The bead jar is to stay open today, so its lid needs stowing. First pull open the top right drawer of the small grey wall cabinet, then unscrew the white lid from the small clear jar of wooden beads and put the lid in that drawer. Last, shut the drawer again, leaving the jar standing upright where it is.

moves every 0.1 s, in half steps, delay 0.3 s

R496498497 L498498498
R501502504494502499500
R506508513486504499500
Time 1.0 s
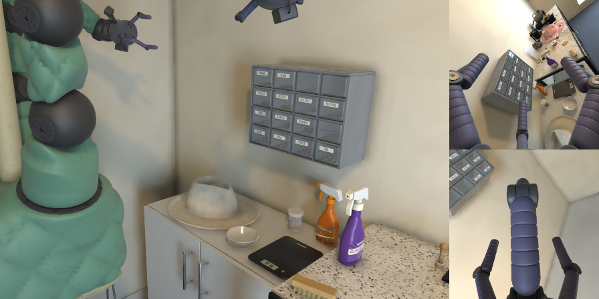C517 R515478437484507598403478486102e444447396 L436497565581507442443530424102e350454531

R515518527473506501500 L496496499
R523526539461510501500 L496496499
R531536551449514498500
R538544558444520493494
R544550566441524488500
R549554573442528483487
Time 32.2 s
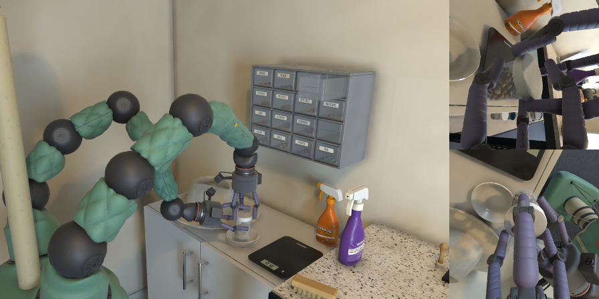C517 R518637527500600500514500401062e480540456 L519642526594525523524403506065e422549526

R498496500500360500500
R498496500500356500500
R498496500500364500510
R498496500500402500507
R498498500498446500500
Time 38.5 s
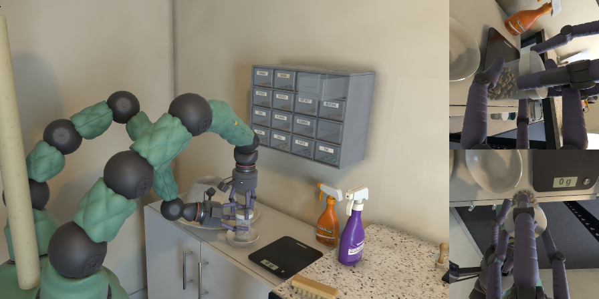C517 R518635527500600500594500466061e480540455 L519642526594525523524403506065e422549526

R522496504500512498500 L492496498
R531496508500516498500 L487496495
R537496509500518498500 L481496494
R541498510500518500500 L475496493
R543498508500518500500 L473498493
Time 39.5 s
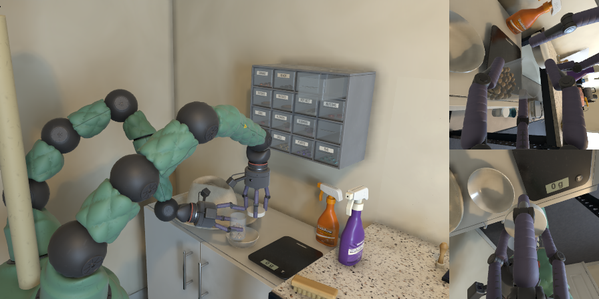C517 R529634530500600500581500442061e484545459 L514642525594525523524403506065e421548526

R521410506514520489500 L508496510
R510388500516534489500 L520498522500498500500
R502382492516546491500 L533498531
R500390478517556495500 L545498541500496498500
R501400462517560497500 L556498550500494498500
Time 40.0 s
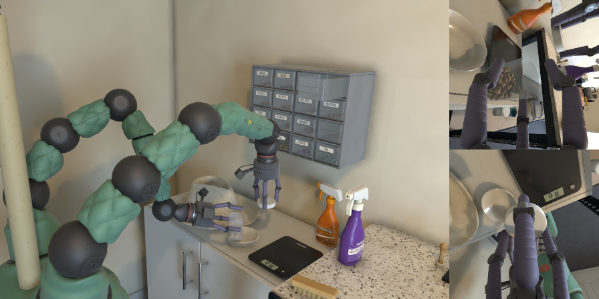C517 R537625532506600507573500432061e485545458 L513642526594525523524403506065e420548526

R503410444516562499500 L566500560500494500500
R501418431514562501500 L576500570500492500500
R502424425514562503500 L586500580500492500500
R502428425514560503500 L595502586500492500500
R503430423516560503500 L602502591500492500500
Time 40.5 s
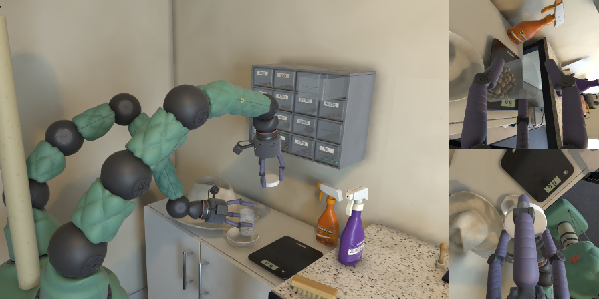C517 R538604525514598515540508409061e479534447 L524642535593524527523403507065e423552529

R502430425516560503500 L604502596500490500500
R501434431516556501500 L606502596500490500500
R502440439514550501500 L606500596500490500500
R499452451512540502500 L604504596500490500500
R499464461510532502500 L598510593500490500500
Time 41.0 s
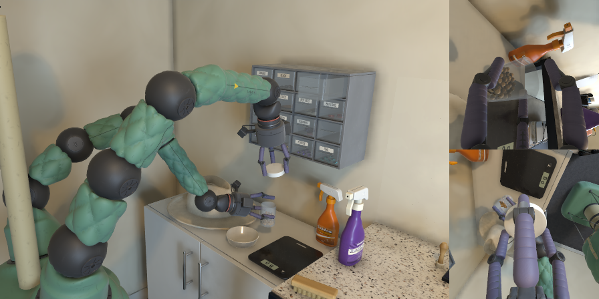C517 R539589509519596519498520402061e472526431 L545644554592524532523403508065e430562532

R498478477 L588526580
L575540566
R496492497500502500500 L552554545
L533562529500498498500
L518560514
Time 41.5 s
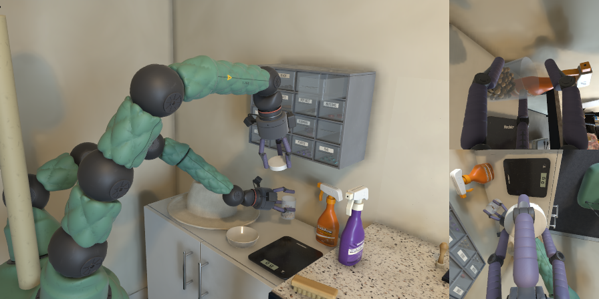C517 R540582501523595521473527407061e467522422 L566647573589525538523403510065e439580533

L509552506
L506538501
L502526500500500500517
L500512500
hold
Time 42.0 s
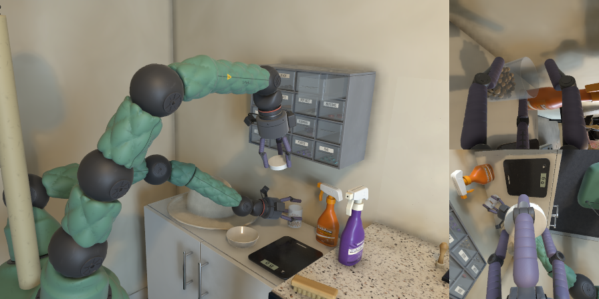C517 R540581500523595521473527408061e467522422 L573660578589524538522403509065e445601532

hold
hold
hold
hold
hold
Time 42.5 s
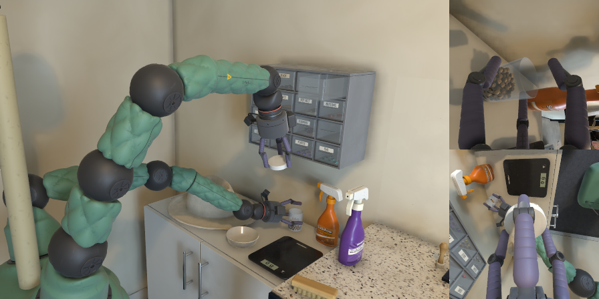C517 R540581500523595521473527408061e467522422 L574662578589524538522403509080e445606531

hold
hold
R496496501 L494496499
hold
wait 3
L481490494
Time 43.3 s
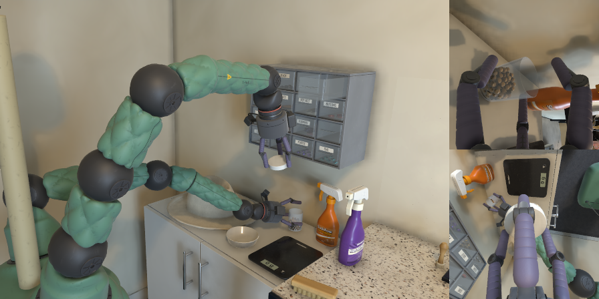C517 R540581501523595521473527408061e467522422 L573662578589524538522403509082e445606531

L464484487
L439470476
L423456469
L408436460
L401420456
L398412447
